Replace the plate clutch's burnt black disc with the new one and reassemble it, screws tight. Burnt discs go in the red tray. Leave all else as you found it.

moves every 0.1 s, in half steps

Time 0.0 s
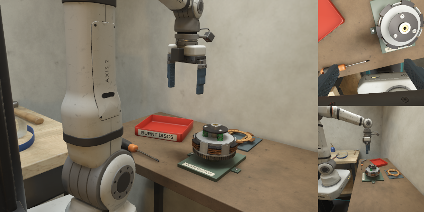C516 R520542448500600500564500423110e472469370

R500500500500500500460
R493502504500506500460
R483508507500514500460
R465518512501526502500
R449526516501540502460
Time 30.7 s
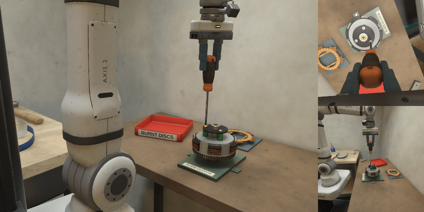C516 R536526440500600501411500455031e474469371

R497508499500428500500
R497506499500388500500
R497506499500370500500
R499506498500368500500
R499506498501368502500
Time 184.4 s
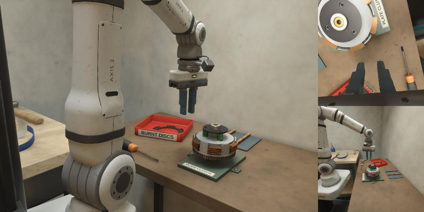C516 R521561449501600500418500442020e476469375

R397528546501466502500
R397528546501466502500
R397528546501466502500
R398528543501464502500
R399526545501464502500
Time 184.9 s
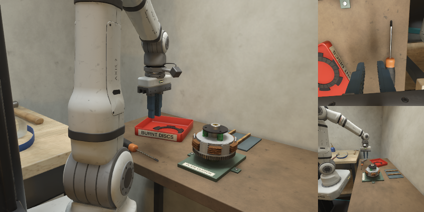C516 R495568461500600500439500421020e475469380

R397526546501466502500
R397528546501466502500
R397528546500466500500
R399530545501466502500
R402534546501466502500
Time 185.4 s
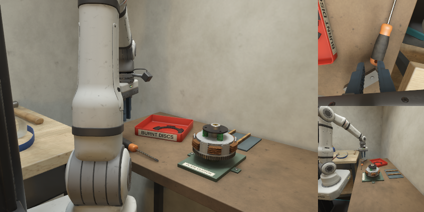C516 R470574472501600500465500406020e472471391

R416546538501470502500
R433554531501478502500
R459552517501486502500
R480540509
R495522503
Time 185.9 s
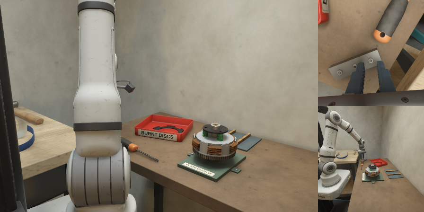C516 R456585479500600500482500402020e468475403

hold
hold
hold
R500500500
R500508500
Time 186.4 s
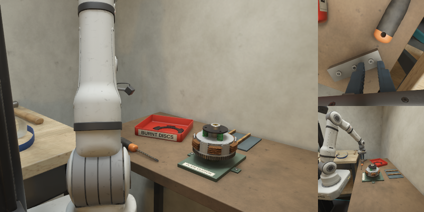C516 R456587479500600500482500402020e468475404

R499522498
R499530498
R500526500
R500516500
R500508500
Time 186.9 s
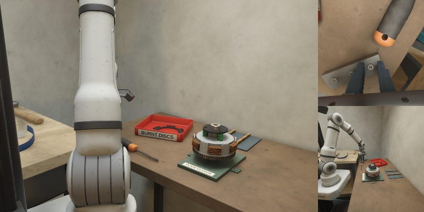C516 R456593479500600500482500402020e467476407

hold
hold
R500500500500500500480
hold
hold
hold
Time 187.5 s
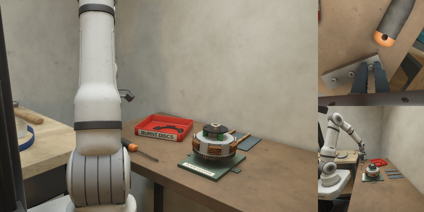C516 R456593479500600500482500402010e467476407

hold
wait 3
R500488500
R500474500
R504458498
R512450496
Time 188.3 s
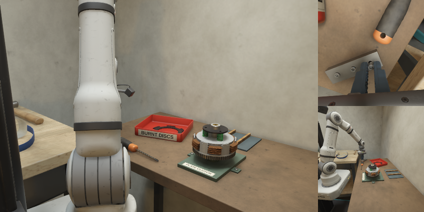C516 R456587478500600500482500402009e467475404

R535442486
R562438471
R587444458
R598454454
R604464453
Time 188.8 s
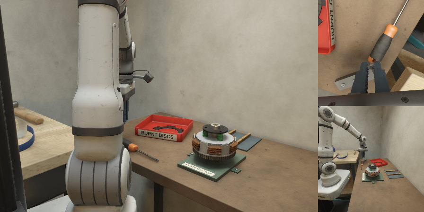C516 R474574470499600501482500402009e473471390

R607466450
R607466450
R607466450
R608466451
R608466451
